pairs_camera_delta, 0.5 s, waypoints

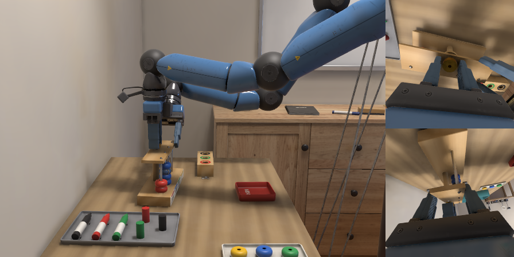R -84 41 1285, -8 85 -52, 99 2 -12, 58. L -106 39 1208, 0 97 22, 8 -22 97, 38. Base. Camera 1213, 0 -97 -22

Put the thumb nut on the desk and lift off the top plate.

R: position x=+0 y=+0 z=+0 grip=-12 | L: position x=+0 y=+0 z=+0 rotation rx=+0.0 ry=-0.1 rz=+0.0 grip=-23
